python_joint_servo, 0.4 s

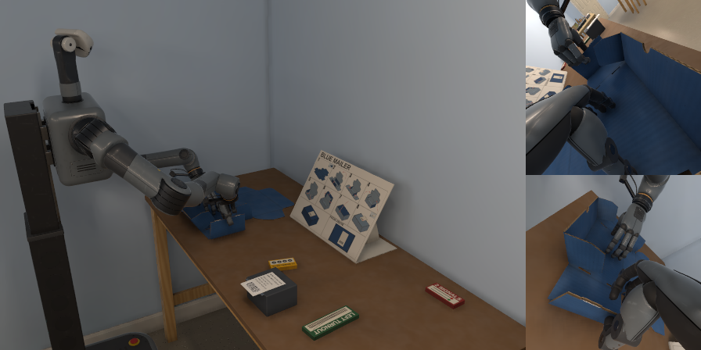R joints 35 55 -60 105 72 -41 -35, 523 -112 857, 14 -2 -99, 20 98 1, 18, tips 17 16 107, 25 58 109, 6 44 75, -13 40 67. L joints 10 21 -20 96 54 -73 -65, 511 122 816, 13 -1 -99, -11 99 -3, 96, tips 17 13 121, 29 -102 124, 6 -107 124, -18 -107 121. Torso joints 742. Base. Camera -111 -1750 1759, 40 83 -38, 90 -44 -2
right.servo_j([0.615, 0.957, -1.046, 1.828, 1.264, -0.717, -0.605])
right.gripper.move(0.018)
right.move_thumb(0.017, 0.016, 0.107)
right.move_index(0.025, 0.058, 0.109)
right.move_middle(0.006, 0.044, 0.075)
right.move_ring(-0.013, 0.040, 0.067)
left.servo_j([0.179, 0.361, -0.353, 1.668, 0.938, -1.267, -1.127])
left.gripper.move(0.096)
left.move_thumb(0.017, 0.013, 0.121)
left.move_index(0.029, -0.102, 0.124)
left.move_middle(0.006, -0.107, 0.124)
left.move_ring(-0.018, -0.107, 0.121)
torso.move(0.742)
base.move(0.000, 0.000, 0.000)

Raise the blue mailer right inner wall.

right.servo_j([0.688, 0.924, -1.050, 1.729, 1.470, -0.846, -0.837])
right.gripper.move(0.013)
right.move_thumb(0.017, 0.019, 0.107)
right.move_index(0.024, 0.051, 0.109)
right.move_ring(-0.013, 0.040, 0.066)
left.servo_j([0.185, 0.354, -0.374, 1.623, 0.913, -1.246, -1.135])
left.gripper.move(0.086)
left.move_thumb(0.019, 0.007, 0.122)
left.move_index(0.028, -0.090, 0.127)
left.move_middle(0.006, -0.108, 0.124)
torso.move(0.741)
base.move(0.000, 0.000, 0.001)
